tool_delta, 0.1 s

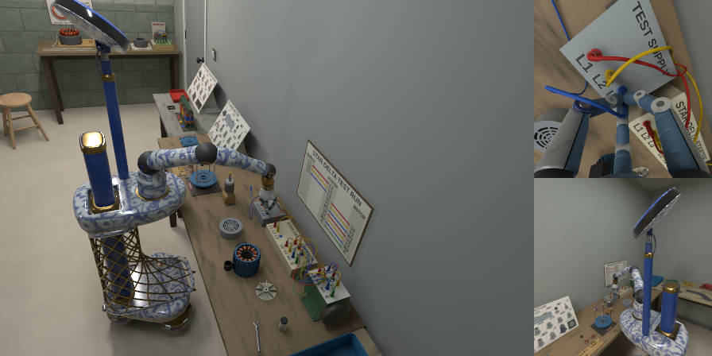R 142 1204 1373, 10 99 5, 76 -4 -64, 1, tips 0 -8 145, 8 4 144, -6 4 144. Base. Camera 1302, 7 59 80, 99 -11 0

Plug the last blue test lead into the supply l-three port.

R500500502501500500499t500501498i493497495m504498496 B500500500
